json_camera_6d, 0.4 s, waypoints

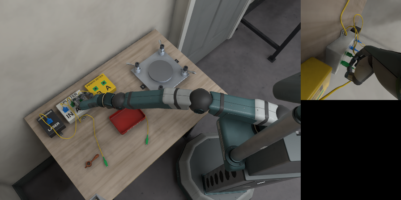R -350 -23 1233, -65 -51 57, -74 59 -32, 0, tips 18 35 107, 19 54 109, 7 43 74. Base. Camera 1199, 6 -42 -91
{"arm": {"position": [-0.350, -0.023, 1.233], "rotation": [0.171, 0.630, 0.758, -0.741, 0.589, -0.322], "gripper": 0.000, "thumb": [0.018, 0.035, 0.107], "index": [0.019, 0.054, 0.109], "middle": [0.007, 0.043, 0.074]}, "base": [0.000, 0.000, 0.000]}

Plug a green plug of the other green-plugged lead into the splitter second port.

{"arm": {"position": [-0.351, -0.020, 1.242], "rotation": [0.166, 0.632, 0.757, -0.744, 0.584, -0.325], "gripper": 0.001, "thumb": [0.019, 0.043, 0.102], "index": [0.021, 0.047, 0.104], "middle": [0.007, 0.043, 0.071]}, "base": [0.000, 0.000, 0.000]}
